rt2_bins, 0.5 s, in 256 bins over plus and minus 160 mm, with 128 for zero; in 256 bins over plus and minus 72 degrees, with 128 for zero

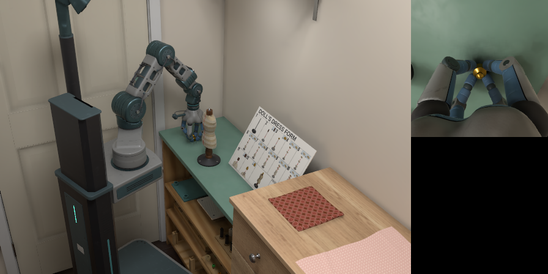R 534 110 20, 0 0 -100, 91 42 0, 24, tips 0 -22 159, 22 0 159, 0 21 160, -21 0 160. Base. Camera -1000 -1467 1300, 62 60 -50, 70 -71 0

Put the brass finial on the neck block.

0 126 122 174 128 128 141 242 128 130 127 125 128 126 128 125 127 131 128 126 128 128 128
